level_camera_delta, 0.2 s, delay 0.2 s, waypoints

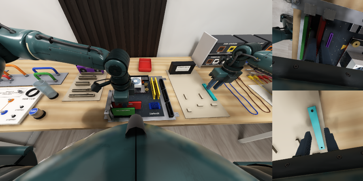R 435 384 349, 0 100 0, 100 0 5, 32. L -52 353 221, 0 100 0, -4 0 100, 8. Base. Head 0 50. Camera 428, 0 76 64, 100 0 0

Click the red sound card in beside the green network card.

R500501501500500500500 L500516500500500499493 B501500500 E498499
